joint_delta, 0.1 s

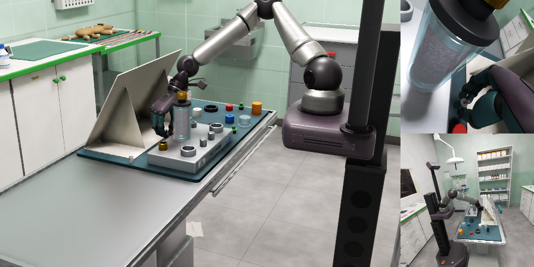R joints 41 59 58 101 -29 25 -45, 543 112 46, 0 0 -100, 44 90 0, 11, tips 15 31 124, 24 57 125, 7 57 125, -10 40 66, -21 39 59. Torso joints 741. Base. Camera -77 1448 635, 32 -87 -37, -94 -35 0

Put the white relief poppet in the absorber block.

R501480507502508505518489t500507498i499496499m500499500r500500498l501500498 B500500500
